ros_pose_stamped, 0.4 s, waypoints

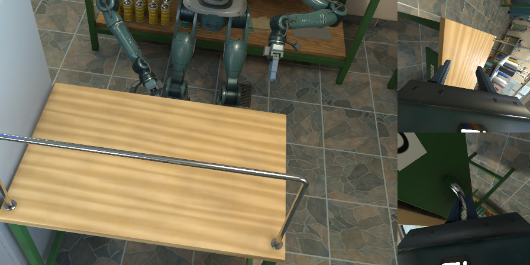R 517 -154 696, 67 58 -47, -57 0 -82, 12. L 502 264 947, 76 -1 -65, 65 0 76, 60. Base. Camera 1798 41 2210, -61 -2 -79, -12 99 7
right_pose: {position: {x: 0.5173, y: -0.1538, z: 0.6960}, orientation: {x: -0.698, y: 0.496, z: -0.120, w: 0.502}}
right_gripper: {position: 0.0117}
left_pose: {position: {x: 0.5022, y: 0.2637, z: 0.9471}, orientation: {x: 0.643, y: 0.641, z: 0.294, w: 0.300}}
left_gripper: {position: 0.0603}
base: {forward: 0.0000, left: 0.0000, turn_left: 0.000}

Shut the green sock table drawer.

right_pose: {position: {x: 0.5288, y: -0.1528, z: 0.6960}, orientation: {x: -0.698, y: 0.495, z: -0.124, w: 0.502}}
right_gripper: {position: 0.0000}
left_pose: {position: {x: 0.5028, y: 0.2637, z: 0.9464}, orientation: {x: 0.643, y: 0.641, z: 0.293, w: 0.299}}
